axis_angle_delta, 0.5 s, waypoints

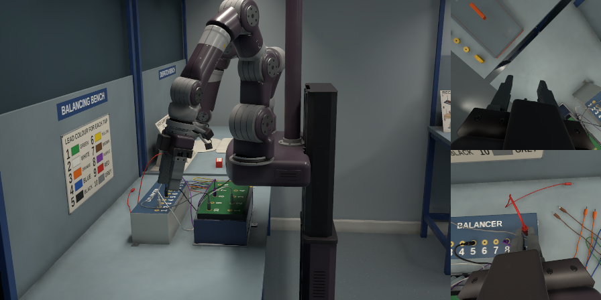R 396 -241 208, 58 -1 -82, 10 -99 9, 10. L 246 444 339, 21 14 -97, 58 -82 1, 50. Base. Camera -27 1541 696, 12 -96 -24, -99 -11 -2

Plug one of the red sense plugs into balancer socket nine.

right position: -2.1 2.5 -4.4; rotation: 0.67 -0.40 -0.63 9.8; gripper: 0.0
left position: 0.1 0.0 0.0
base: 0.0 0.0 0.0
